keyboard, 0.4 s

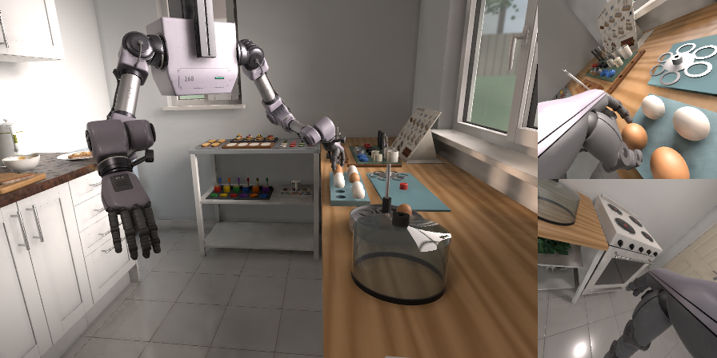R -268 290 616, 0 100 0, 60 0 -80, 96, tips 15 -12 123, 26 105 124, 5 106 125, -16 106 122, -40 102 103. L 297 374 1474, 0 100 0, -57 0 -82, 29, tips 15 -16 124, 23 -76 126, 5 -43 74, -11 -40 66, -27 -37 59. Base. Camera 1276, -1 27 96, 100 4 0

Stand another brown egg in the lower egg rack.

L> f3 x21 thumb 1 -12 -2 index -1 13 -3 middle 0 0 -3 ring 0 0 -3 little 0 0 -2
